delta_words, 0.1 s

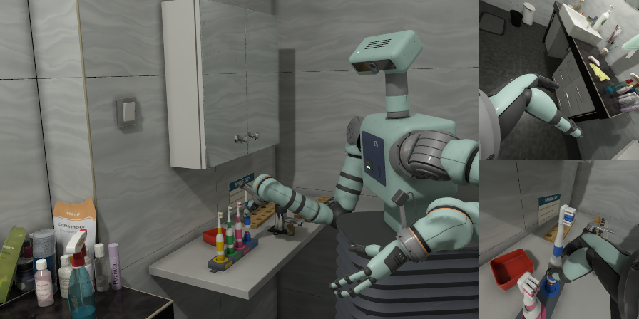R 16 511 1548, -53 81 24, 40 0 91, 11, tips 13 22 104, 13 54 105, 6 38 53. L 190 367 774, -66 37 66, 49 -45 74, 81, tips 13 10 103, 18 -89 104, 3 -89 105. Base. Camera 1401, 0 19 98, 100 3 0

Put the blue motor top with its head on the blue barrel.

R down 2 tipaway 0 close 11t502519493i503481493m500500500 L right 0 B500500500
